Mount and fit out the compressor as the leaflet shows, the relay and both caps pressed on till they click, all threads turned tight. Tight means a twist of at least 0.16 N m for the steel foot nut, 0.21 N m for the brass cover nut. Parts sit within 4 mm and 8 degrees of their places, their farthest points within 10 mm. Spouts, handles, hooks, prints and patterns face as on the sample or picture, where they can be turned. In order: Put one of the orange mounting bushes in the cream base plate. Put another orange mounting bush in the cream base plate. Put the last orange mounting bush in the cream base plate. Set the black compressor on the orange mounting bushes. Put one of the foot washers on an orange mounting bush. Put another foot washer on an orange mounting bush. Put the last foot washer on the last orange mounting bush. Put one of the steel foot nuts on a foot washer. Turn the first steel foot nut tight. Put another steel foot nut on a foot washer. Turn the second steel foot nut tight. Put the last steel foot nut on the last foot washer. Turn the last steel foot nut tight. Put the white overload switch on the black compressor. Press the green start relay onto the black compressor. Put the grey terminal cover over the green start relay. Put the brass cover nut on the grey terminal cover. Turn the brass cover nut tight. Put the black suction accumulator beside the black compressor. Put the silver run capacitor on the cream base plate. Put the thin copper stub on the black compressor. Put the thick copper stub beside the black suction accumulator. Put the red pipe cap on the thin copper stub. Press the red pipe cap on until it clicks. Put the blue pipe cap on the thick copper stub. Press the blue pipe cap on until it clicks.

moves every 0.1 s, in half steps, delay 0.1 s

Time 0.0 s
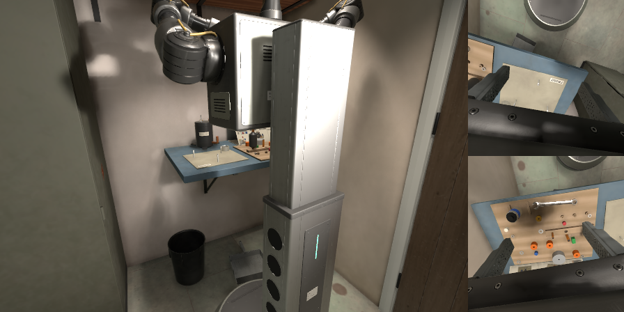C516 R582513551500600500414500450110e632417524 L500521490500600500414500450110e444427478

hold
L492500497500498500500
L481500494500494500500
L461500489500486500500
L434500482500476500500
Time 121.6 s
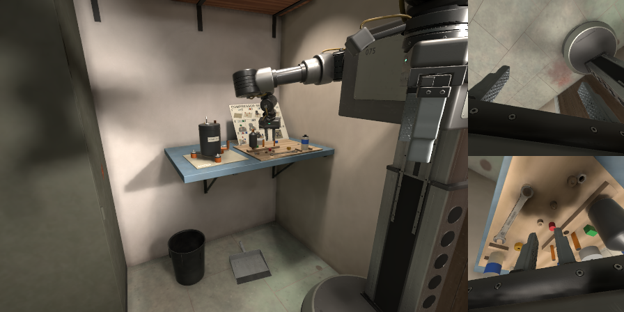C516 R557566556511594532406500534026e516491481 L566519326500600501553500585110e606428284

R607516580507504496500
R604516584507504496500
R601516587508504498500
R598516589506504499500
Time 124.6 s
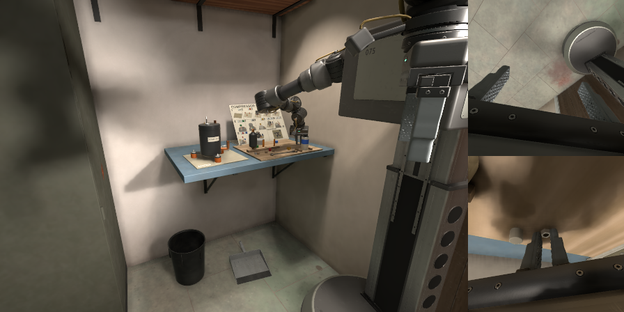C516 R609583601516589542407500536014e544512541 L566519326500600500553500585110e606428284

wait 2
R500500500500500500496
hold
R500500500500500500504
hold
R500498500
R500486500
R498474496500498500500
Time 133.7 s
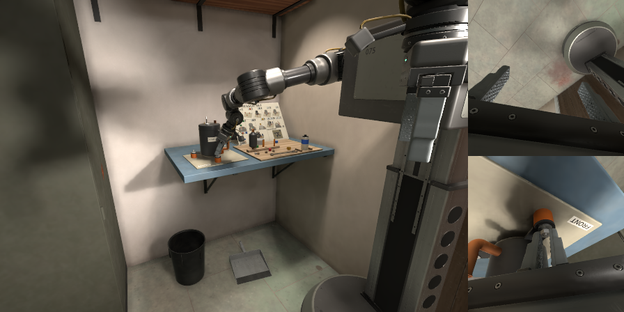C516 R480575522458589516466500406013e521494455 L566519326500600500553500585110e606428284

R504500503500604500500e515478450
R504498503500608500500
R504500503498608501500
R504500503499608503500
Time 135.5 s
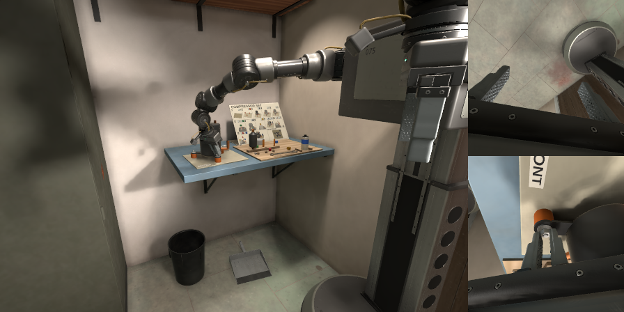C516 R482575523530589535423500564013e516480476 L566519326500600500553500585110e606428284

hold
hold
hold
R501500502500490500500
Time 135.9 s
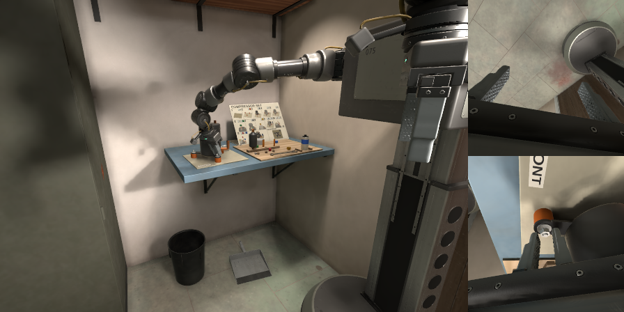C516 R482575523530589535423500564021e516480476 L566519326500600500553500585110e606428284

R501500502500474500500
R500500500500450500500
R499500498500422500500e520522391
R497500499500402500500
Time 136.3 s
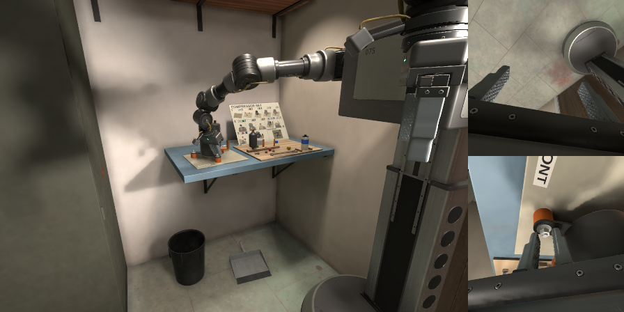C516 R482575523523589539413501550021e517482468 L566519326500600500553500585110e606428284

R496498500501392502500
R496498500501390502500e531540421
R496498500500390500500
R496500500500390500500
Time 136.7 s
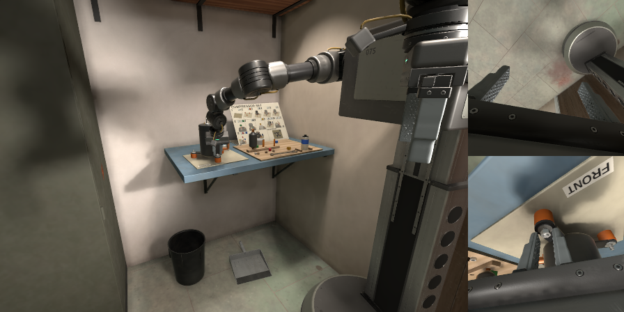C516 R481575523491589544402500480021e523489447 L566519326500600501553500585110e606428284

R496502500500390500500e499526512
R495502498500396500500
R496500497500402500500
R499500498498420501500e478504563
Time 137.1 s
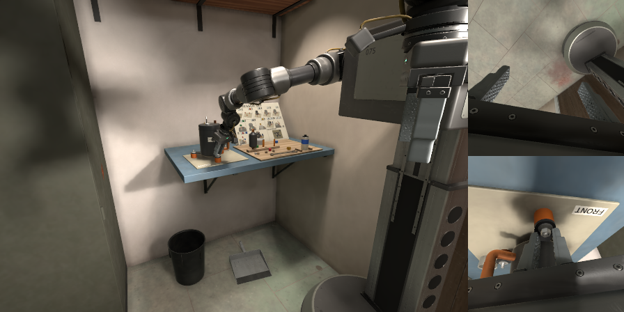C516 R480575523463589526443500418021e524494448 L566519326500600500553500585110e606428284

R500500500498444501500
R499500498498468501479
hold
R499500498
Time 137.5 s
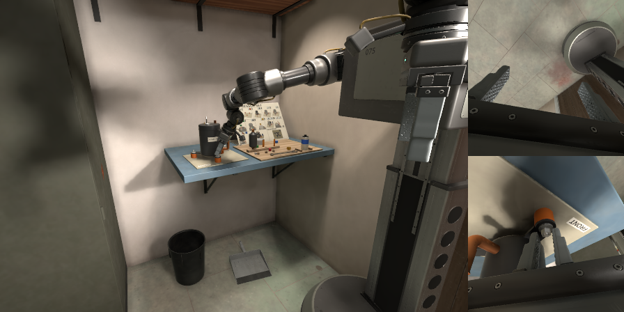C516 R480575522455589509480500402021e520495458 L566519326500600500553500585110e606428284

hold
hold
hold
R500500500502508499500
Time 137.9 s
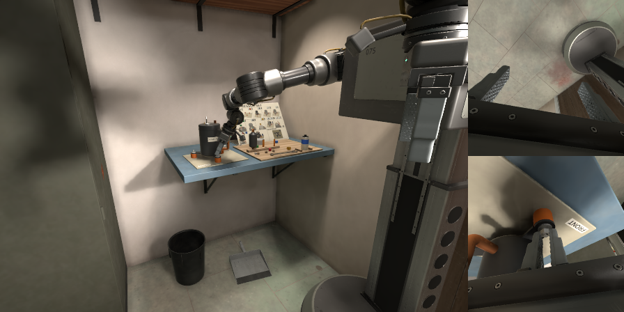C516 R480575522455589508483500402013e520495459 L566519326500600500553500585110e606428284

R501500502502524499500
R501500502499550498500
R501500502499580498500e519490436
R502500504500600500500
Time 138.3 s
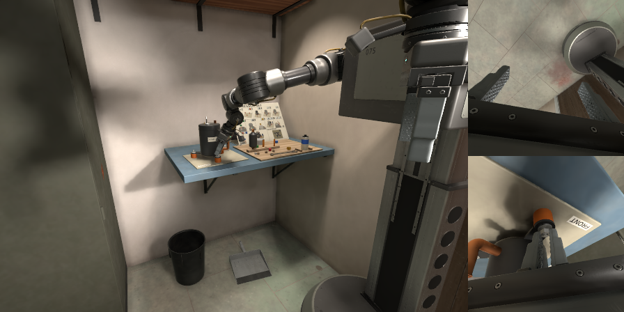C516 R480575522457589515466500406013e522495454 L566519326500600500553500585110e606428284

R502500504500606500500e512476458
R504500503500608500500
R503500501500608500500
R503502501500608500500
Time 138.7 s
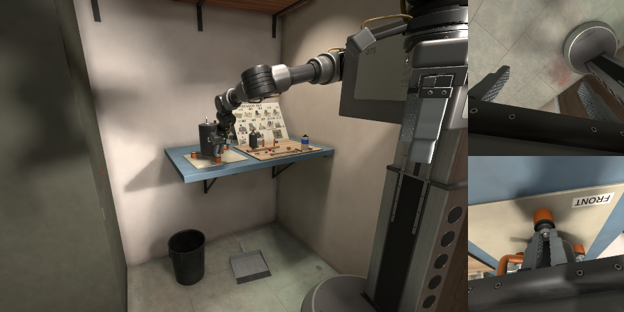C516 R481575523479589540412500452013e524491445 L566519325500600501553500585110e606428284

R504502500500608500500e467458576
R504502500498604501500
R504502500498598501500
R502500499499580503510
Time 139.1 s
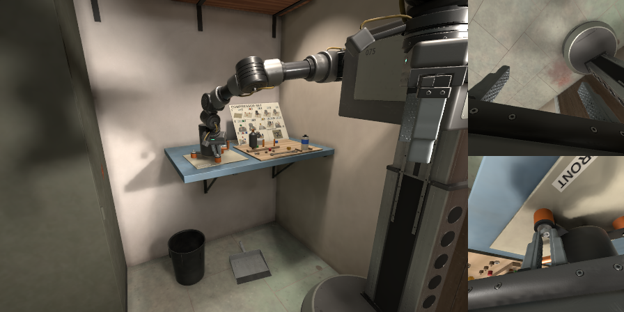C516 R481575523512589544403501525013e519484458 L566519326500600501553500585110e606428284

R502500499499554503508
R500500500499530503500
hold
R499500498500494500500
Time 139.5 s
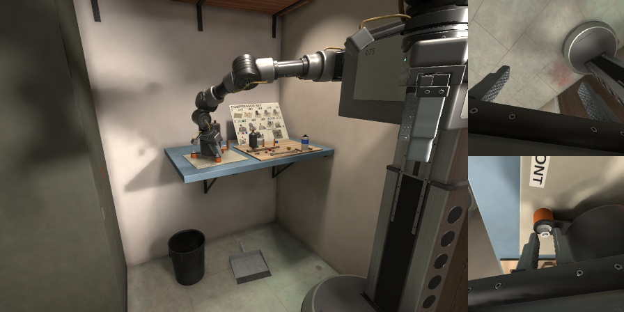C516 R482575523529589535422500563021e516481475 L566519326500600500553500585110e606428284

R499500498500474500500
R500502500500448500500
R498500501500420500500e521518392
R497498499500402500500
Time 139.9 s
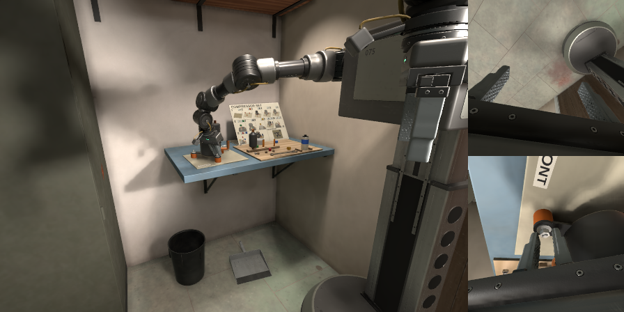C516 R481575523525589538416500555021e517482468 L566519326500600500553500585110e606428284

R497496499500392500500
R497500499500390500500
R496500500500390500500
R494500501500390500500e511528483
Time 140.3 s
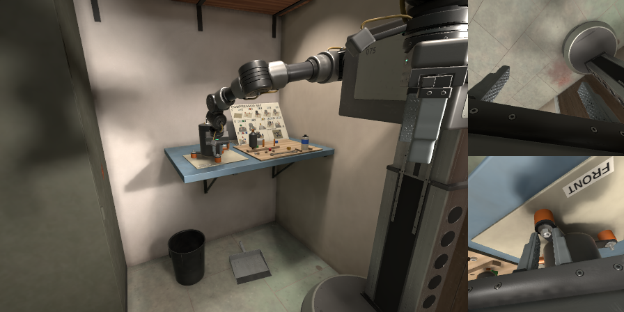C516 R481575523491589544402500480021e523489447 L566519326500600501553500585110e606428284

R495502498500390500500
R497502499500394500500
R498500496500402500500
R497498499498420501500
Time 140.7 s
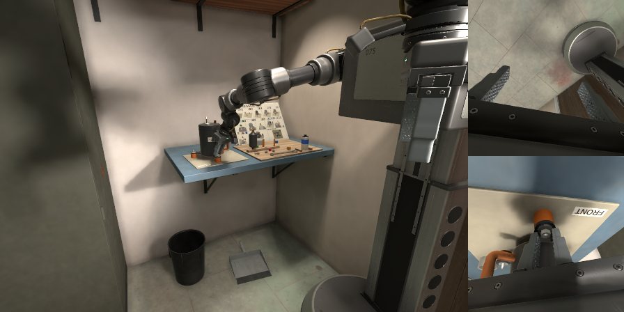C516 R480575522463589526443501418021e524495448 L566519326500600500553500585110e606428284

R497500499498444501500e483500554
R497500499498470501479
R498500496500486500500
hold
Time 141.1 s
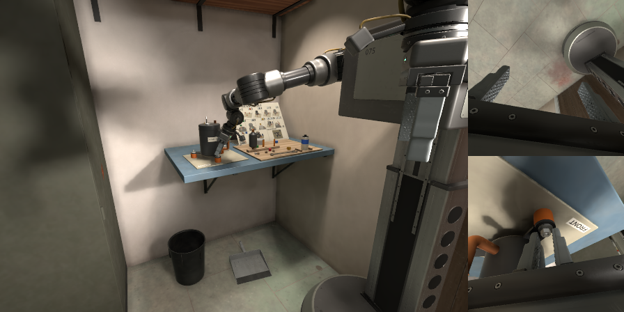C516 R480575522455589509481500402021e521496458 L566519326500600500553500585110e606428284

hold
hold
hold
R502500499500510500500
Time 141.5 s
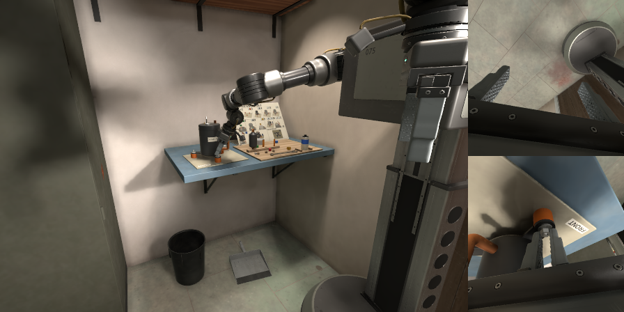C516 R480575522455589508483500401013e521496458 L566519326500600500553500585110e606428284

R501500502500526500500
R501500502499550498500
R503500501499578498500e518488439
R504500503500598500500
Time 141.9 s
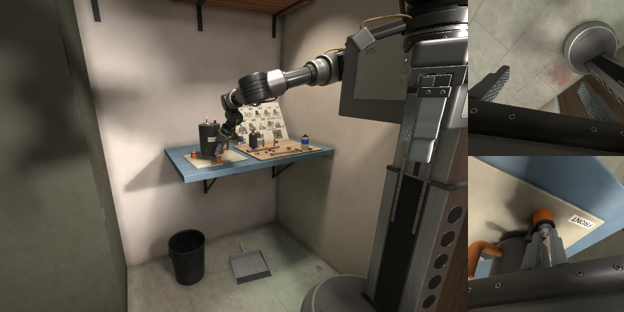C516 R480575522459589518460500409013e522496453 L566519326500600500553500585110e606428284

R504500503500608500500
R503500501498610501500e500470487
R504500500498610501500
R504500500498610501500
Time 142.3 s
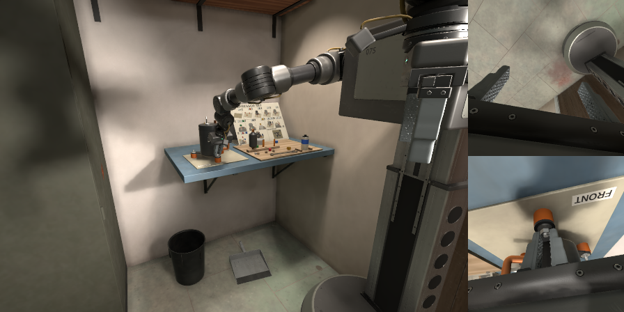C516 R481575523483589542408501461013e525493445 L566519326500600500553500585110e606428284

R504502500498610501500
R504500498501606502500e465458597
R504502498501596502500
R502500499499578503500
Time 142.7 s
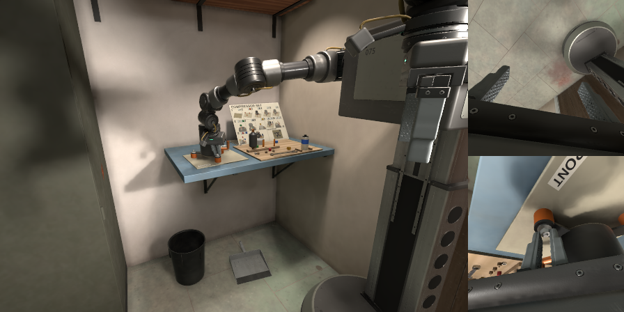C516 R481575523517589543406501534013e519485458 L566519326500600500553500585110e606428284

R501500497499554503500
R499500498499530503500
R499500498499512503500
hold
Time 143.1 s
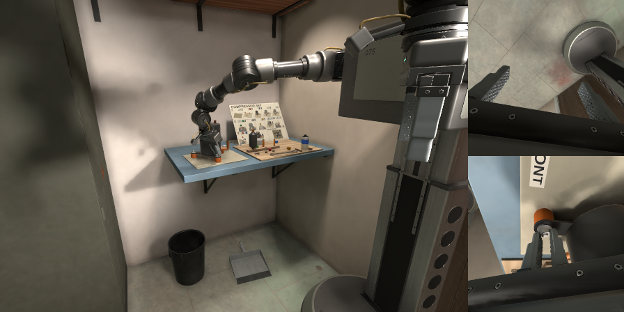C516 R482575523529589535422501563013e516481475 L566519326500600500553500585110e606428284

hold
hold
R499500498500500500510
R499500498500500500508
R500500500
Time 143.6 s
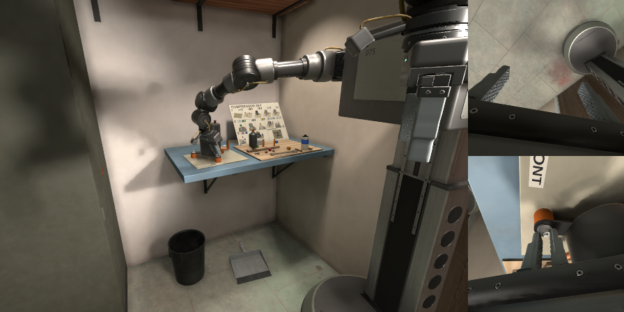C516 R482575523529589535423500564017e516481476 L566519326500600500553500585110e606428284

hold
hold
hold
R500500500500496500500
R500500500500482500500
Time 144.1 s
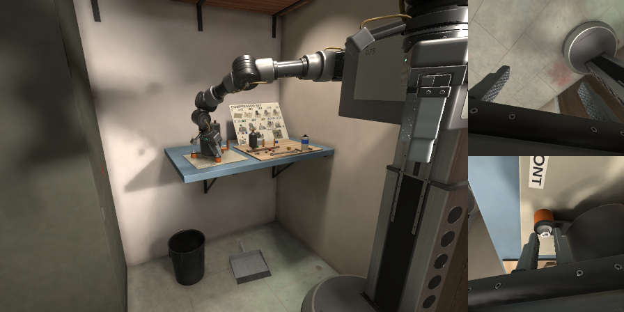C516 R482575523529589535423500564023e516481476 L566519326500600500553500585110e606428284

R500500500500464500500
R498500501500436500500
R498498501500410500500e525526386
R497498499500396500500
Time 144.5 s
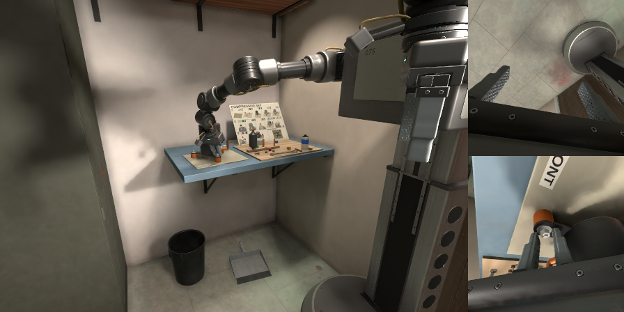C516 R481576523516589542407500536021e517483465 L566519326500600500553500585110e606428284

R496496500501392502500
R496500500500390500500
R496500500500388500500e520536465
R496502500500390500500
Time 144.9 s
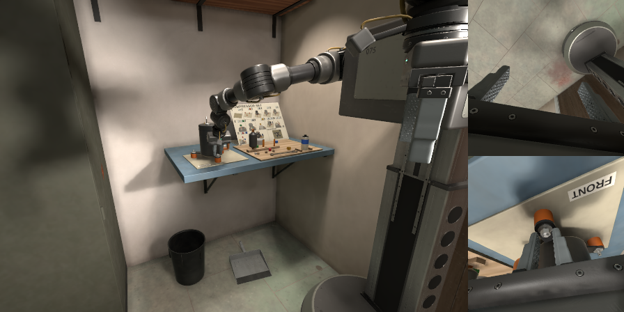C516 R481575523487589543404500471021e524491446 L566519326500600501553500585110e606428284

R496502497500392500500
R496500497500398500500e484514547
R496500497498410501500
R497500499499434503500
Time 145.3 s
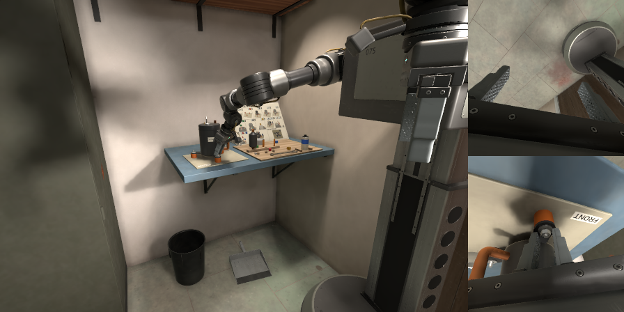C516 R480575522460589520457501410021e524497449 L566519326500600500553500585110e606428284

R498500501500456500479
R499500498500478500500
hold
hold
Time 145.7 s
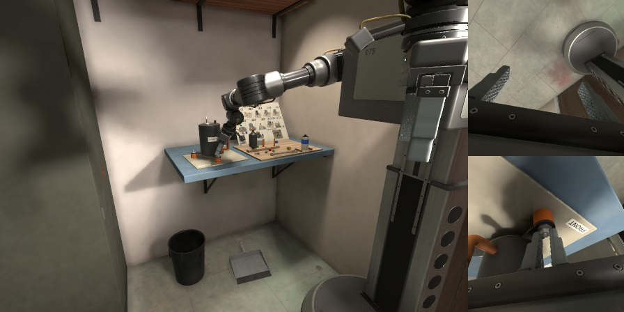C516 R480575522455589508483500402013e521498458 L566519326500600500553500585110e606428284

R500498500500502500500
R500500500500516500500
R501500502500536500500
R501500502500566500500e516490444
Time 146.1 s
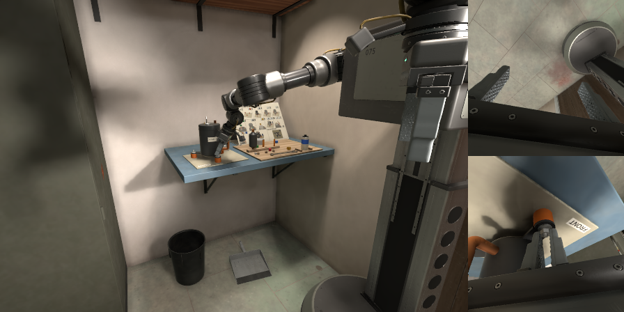C516 R480575522456589510479500402013e521498457 L566519326500600500553500585110e606428284

R504500503500590500500
R504500503500604500500
R503500501498608501500e505474475
R503500501498610501500
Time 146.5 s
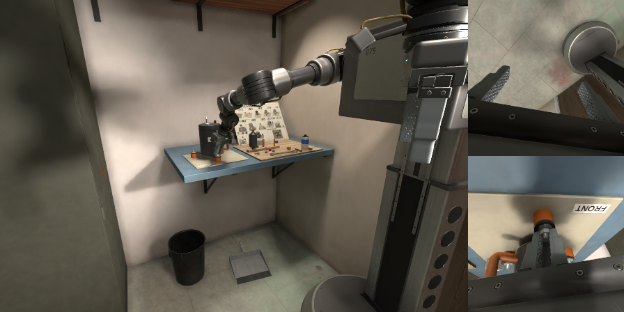C516 R480576523471589536423501436013e525496445 L566519326500600501553500585110e606428284

R504500500498608501500
R504500500498608501500
R504500500498608501500e465454590
R504500498499602503500
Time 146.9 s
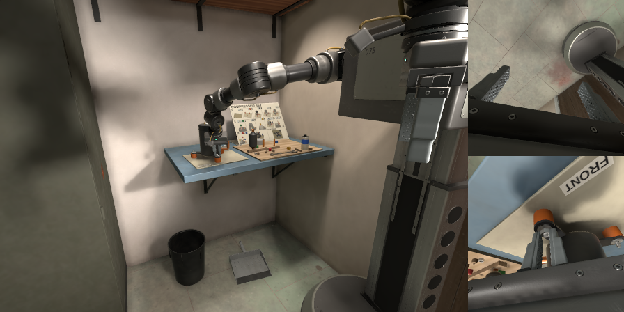C516 R481576523504589546400501508013e522489450 L566519326500600500553500585110e606428284

R504500498499590503510
R502500499499566503508
R500500500499542503500
R501498497498520501500
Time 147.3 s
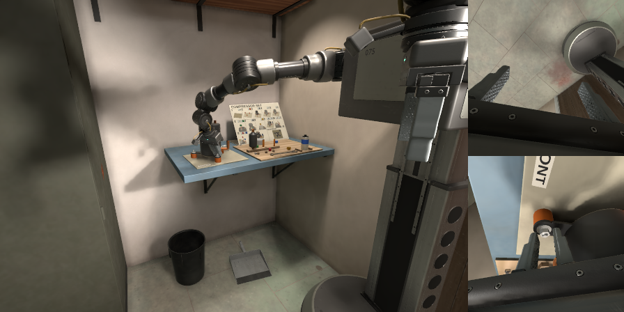C516 R482576523528589536420500560021e516482472 L566519326500600500553500585110e606428284

R499498498500504500500
R499500498500484500500
R500502500500462500500
R501502502500434500500e517516401
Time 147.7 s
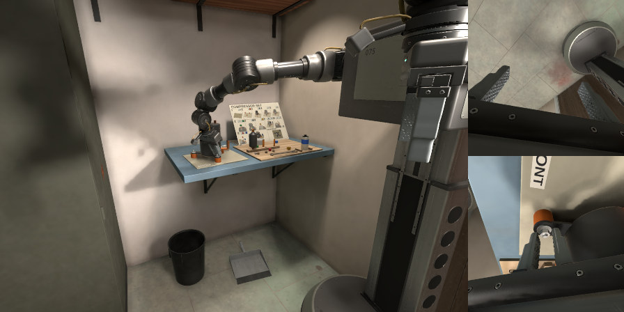C516 R481576523527589537419500558021e516482474 L566519326500600500553500585110e606428284

R498500501500410500500
R497498499500396500500
R496496500500390500500
R496498500500390500500e531542434
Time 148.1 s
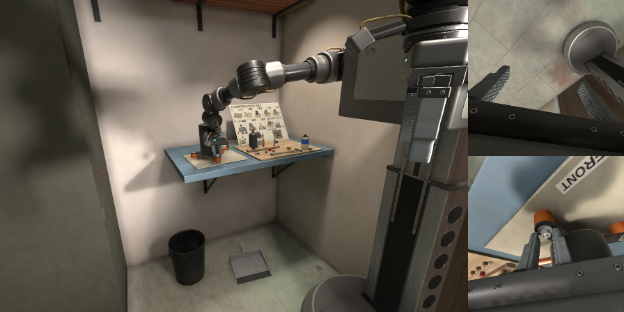C516 R481576523500589545400501500021e521488453 L566519326500600500553500585110e606428284

R496500500500390500500
R496502500500390500500e507526496
R496502497498392501500
R496500497498398501500
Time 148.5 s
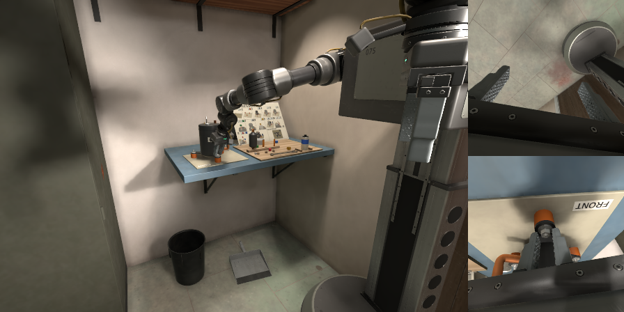C516 R480576523469589532429501430021e525495445 L566519326500600500553500585110e606428284

R496500497501410502500
R497500499501432502500
R500500500500456500479e485498546
R499500498497478499500
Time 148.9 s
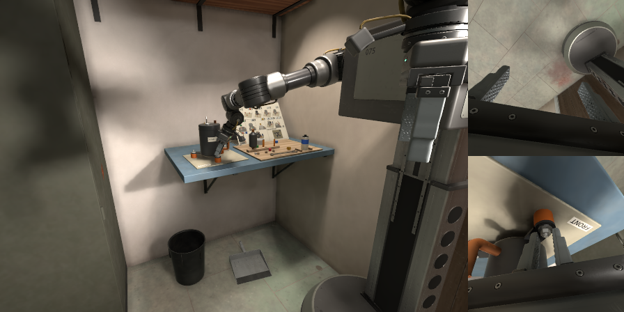C516 R480575522456589511477501403021e522499455 L566519326500600500553500585110e606428284

hold
hold
R500500500500504500500
R500500500500518500500
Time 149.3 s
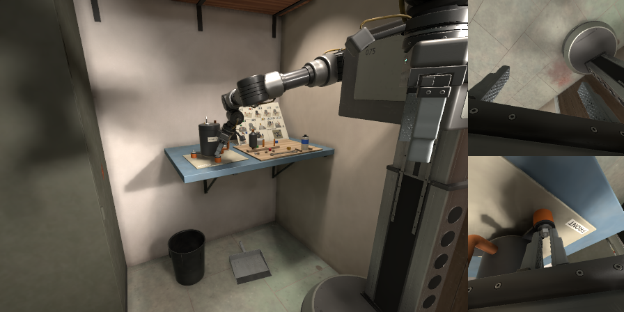C516 R480575522455589508483500401014e521498458 L566519326500600500553500585110e606428284

R501500502500536500500
R501500502500566500500
R500500504500590500500e520488438
R500500504500604500500
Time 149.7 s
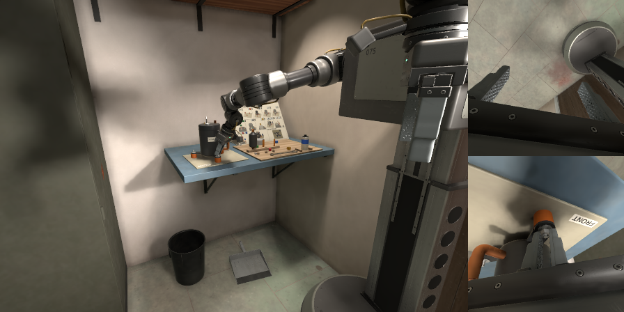C516 R480576522461589522452500413013e523498451 L566519326500600500553500585110e606428284

R500500504500608500500
R502500504500610500500e495468498
R502500504500610500500
R504502503500610500500
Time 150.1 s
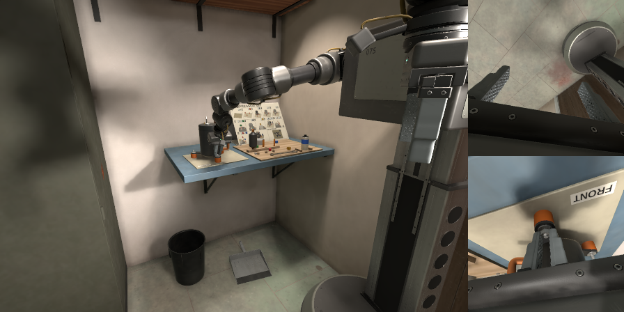C516 R481576523487589543405500470012e525493445 L566519326500600501553500585110e606428284

R504502503501608502500e464452588
R504502503500602500500
R503502501500590500500
R503500501499566503500
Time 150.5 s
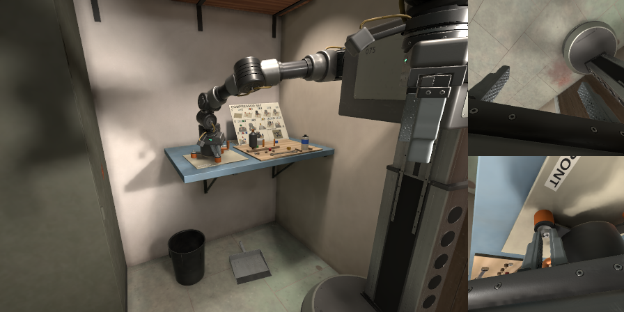C516 R481576523520589542409501542012e518484461 L566519326500600501553500585110e606428284

R503500501499542503500
R501500502498520501500
R501500502500508500500
hold
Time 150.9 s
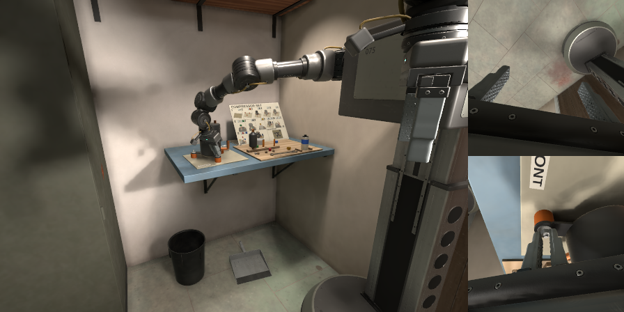C516 R481576522529589535423500564012e516482476 L566519326500600500553500585110e606428284

hold
R501500502500500500510
R501500502500500500509
hold
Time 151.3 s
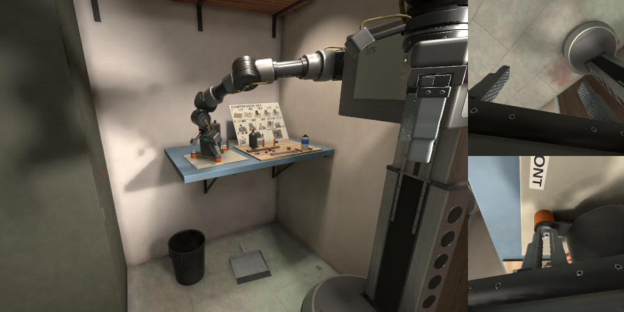C516 R481576522530589535424500564014e516482476 L566519326500600500553500585110e606428284

hold
hold
hold
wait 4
R500500500500480500500
